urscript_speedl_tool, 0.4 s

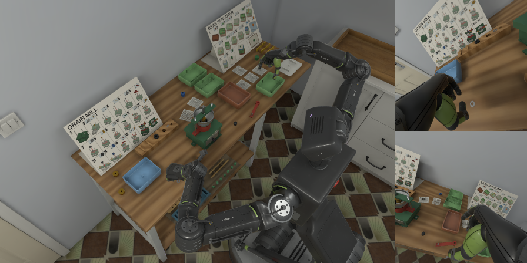R 316 967 1044, -20 97 -17, -62 1 79, 53, tips 15 0 125, 15 92 125, 7 44 74, -10 40 66, -21 39 60. L -111 1238 632, -5 100 2, 89 6 -46, 7, tips 18 -31 106, 18 -63 108, 6 -43 74, -10 -40 66, -21 -39 59. Base. Camera 1287, -1 81 59, 100 1 0

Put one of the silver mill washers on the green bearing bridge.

speedl(in_tool([0.000, 0.000, 0.000, 0.00, 0.00, 0.00]), a=5) # right
rq_move(115) # right
set_thumb([0.000, 0.000, 0.000]) # right
set_index([0.000, 0.000, 0.000]) # right
set_middle([0.000, 0.000, 0.000]) # right
set_ring([0.000, 0.000, 0.000]) # right
set_little([0.000, 0.000, 0.000]) # right
speedl(in_tool([0.001, 0.002, 0.029, 0.00, 0.00, 0.00]), a=5) # left
rq_move(237) # left
set_thumb([0.000, 0.000, 0.000]) # left
set_index([0.000, 0.000, 0.000]) # left
set_middle([0.000, 0.000, 0.000]) # left
set_ring([0.000, 0.000, 0.000]) # left
set_little([0.000, 0.000, 0.000]) # left
set_base([0.000, 0.000, 0.000])
